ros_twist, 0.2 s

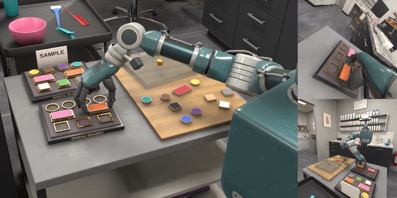R 643 -16 39, -1 0 -100, 37 93 0, 55, tips 15 12 124, 24 82 125, 6 82 125, -10 43 56, -22 42 51. Camera -156 518 734, 60 -55 -57, -66 -75 4

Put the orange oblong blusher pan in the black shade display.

twist: {linear: {x: -0.003, y: 0.000, z: 0.008}, angular: {x: 0.00, y: 0.00, z: 0.00}}
gripper: {position: 0.059}
thumb: {thumb_x: -0.001, thumb_y: -0.015, thumb_z: 0.000}
index: {index_x: 0.000, index_y: 0.006, index_z: 0.000}
middle: {middle_x: 0.000, middle_y: 0.006, middle_z: 0.000}
ring: {ring_x: 0.000, ring_y: 0.000, ring_z: 0.000}
little: {little_x: 0.000, little_y: 0.000, little_z: 0.000}
